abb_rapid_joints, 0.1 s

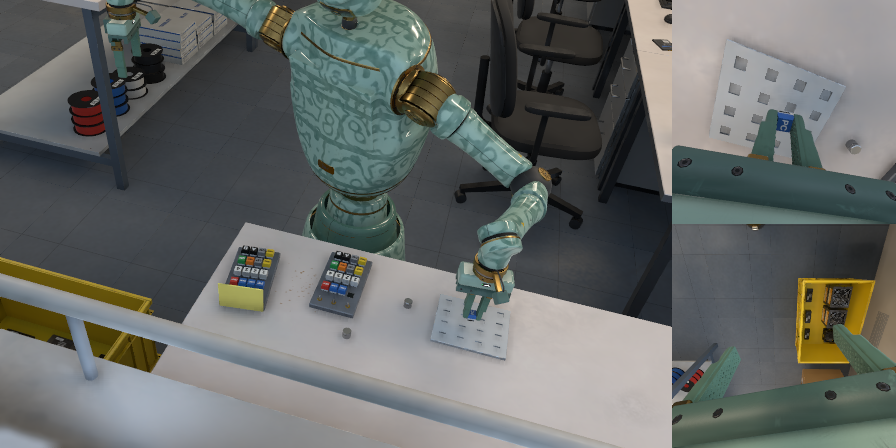R joints 144 75 -111 102 -126 135 -154, 442 -438 1054, 0 0 -100, 76 65 0, 110. L joints -27 51 49 111 107 -123 -112, 286 566 802, 6 -2 -100, 57 -82 5, 17. Torso joints 237. Base. Camera 1208 927 1817, -59 -49 -65, -68 73 7
T_ROB_R: MoveAbsJ [143.5,75.2,-111.2,102.0,-126.3,134.7,-153.5], vmax, fine, tool0;
T_ROB_R: g_MoveTo 110.0;
T_ROB_L: MoveAbsJ [-26.9,50.7,48.9,111.3,107.3,-123.0,-111.9], vmax, fine, tool0;
T_ROB_L: g_MoveTo 17.0;
Set_torso [236.5];
Set_base [0.0,0.0,0.0];

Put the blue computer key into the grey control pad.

T_ROB_R: MoveAbsJ [143.6,75.2,-111.2,101.9,-126.3,134.7,-153.6], vmax, fine, tool0;
T_ROB_L: MoveAbsJ [-28.2,56.8,43.1,118.7,108.2,-119.1,-84.0], vmax, fine, tool0;
T_ROB_L: g_MoveTo 0.0;
Set_base [-0.1,0.1,0.0];
